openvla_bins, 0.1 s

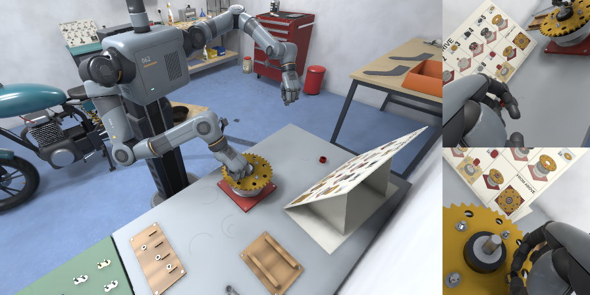R 56 101 731, 6 72 69, 79 39 -48, 0, tips 17 33 107, 25 56 109, 6 44 65, -13 42 59. L 301 -208 953, 5 75 66, -18 -64 75, 8, tips 17 -29 108, 25 -63 109, 6 -44 75, -13 -40 67. Base. Camera 668, -6 -75 -66

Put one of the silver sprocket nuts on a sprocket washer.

128 128 128 128 128 128 7 128 127 128 128 129 128 128 128 128 128 128 128 128 128 128 128 128 128 20 128 128 128 128 128 128 128 128 128 128 128 128 128 128 128
